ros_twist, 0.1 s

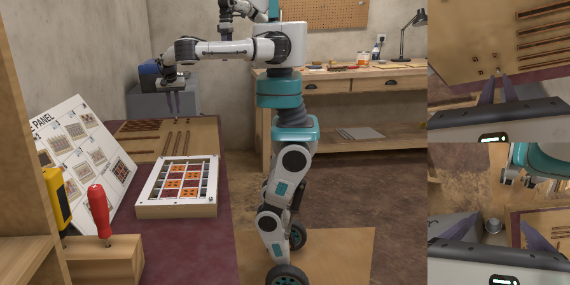R 310 -208 281, 0 0 -100, 0 100 0, 128. L 531 27 63, 6 -32 -95, 98 20 0, 22. Base. Camera -19 1447 450, 23 -91 -35, -97 -23 -5

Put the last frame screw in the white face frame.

right_twist: {linear: {x: 0.000, y: 0.000, z: 0.000}, angular: {x: 0.00, y: 0.00, z: 0.00}}
right_gripper: {position: 0.128}
left_twist: {linear: {x: -0.001, y: 0.001, z: -0.070}, angular: {x: 0.00, y: 0.00, z: 0.00}}
left_gripper: {position: 0.022}
cmd_vel: {linear: {x: 0.000, y: 0.000}, angular: {z: 0.00}}
